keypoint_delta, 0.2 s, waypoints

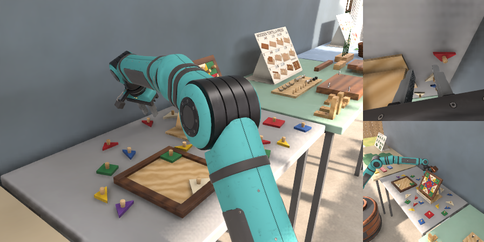R -113 442 1132, 28 85 45, -85 1 52, 34. Base. Camera 526, 0 39 92, 100 -1 0

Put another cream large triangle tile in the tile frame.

R524508558511489508514489513 B500500500
